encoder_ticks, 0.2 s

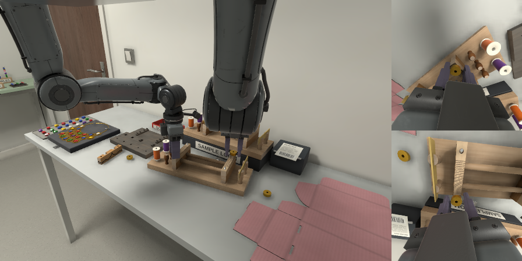R joints 17 -10 -24 61 10 -81 169, 487 -33 90, 0 0 -100, -45 89 0, 33. L joints 2 8 -17 87 -72 -81 -131, 356 136 90, 0 0 -100, 63 78 0, 33. Torso joints 650. Base. Camera -168 -340 503, 73 53 -42, 59 -81 1
2245,1936,1776,2747,2161,1124,3970,33,2075,2144,1855,3040,1232,1129,563,33,650,0,0,2048

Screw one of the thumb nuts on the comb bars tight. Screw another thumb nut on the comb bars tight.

2246,1939,1776,2749,2145,1123,3909,33,2064,2134,1867,3045,1261,1117,597,33,650,0,0,2048
